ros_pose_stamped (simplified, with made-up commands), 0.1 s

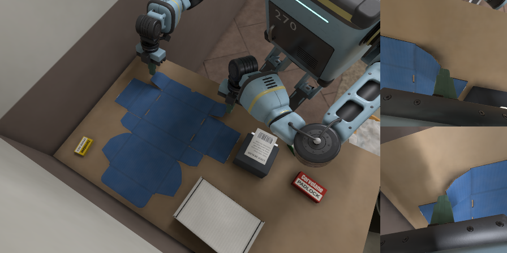R 507 -330 52, 21 7 -98, -38 93 -2, 0. L 364 12 50, 19 9 -98, -38 92 1, 0. Base. Camera 694 264 818, -20 -34 -92, -81 59 -5
right_pose: {position: {x: 0.5073, y: -0.3296, z: 0.0522}, orientation: {x: -0.191, y: 0.975, z: 0.013, w: 0.109}}
right_gripper: {position: 0.0000}
left_pose: {position: {x: 0.3636, y: 0.0120, z: 0.0497}, orientation: {x: -0.194, y: 0.975, z: 0.027, w: 0.103}}
left_gripper: {position: 0.0000}
base: {forward: 0.0000, left: 0.0000, turn_left: 0.000}

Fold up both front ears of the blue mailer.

right_pose: {position: {x: 0.5111, y: -0.3381, z: 0.0402}, orientation: {x: -0.192, y: 0.975, z: 0.021, w: 0.106}}
left_pose: {position: {x: 0.3597, y: 0.0213, z: 0.0397}, orientation: {x: -0.194, y: 0.975, z: 0.021, w: 0.104}}
left_gripper: {position: 0.0002}
